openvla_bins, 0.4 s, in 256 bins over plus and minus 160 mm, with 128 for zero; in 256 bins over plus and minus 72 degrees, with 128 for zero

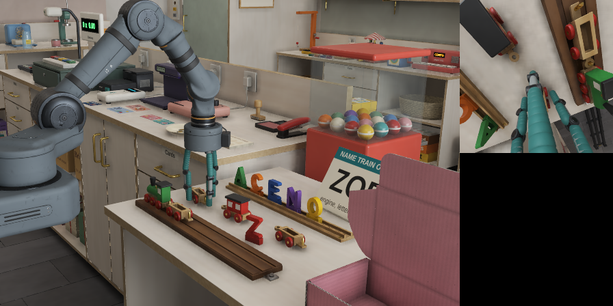R -71 117 1571, -1 96 29, -59 23 -77, 64. Base. Camera 572, 1 -96 -28

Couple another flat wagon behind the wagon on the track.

128 128 128 128 128 128 81 128 128 128
